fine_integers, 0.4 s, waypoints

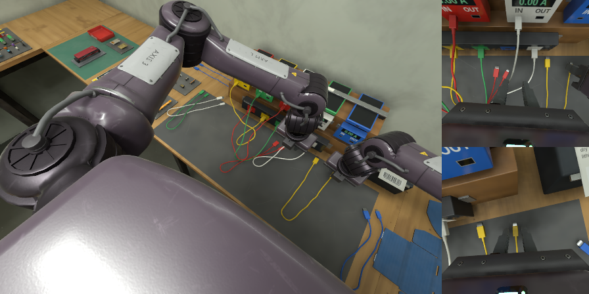R 578 -108 845, 34 -5 -94, -14 -99 0, 25. L 538 71 914, 34 -3 -94, -9 -100 0, 28. Base. Camera 111 43 1471, 40 33 -86, 63 -78 0
57844,-10758,84475,30649,-2091,5412,2480,53813,7093,91382,30779,-1330,5341,2830,0,0,0

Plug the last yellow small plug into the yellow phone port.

57696,-10757,83388,30647,-2113,5419,0,53778,7055,91406,30789,-1349,5343,2830,6,15,-1
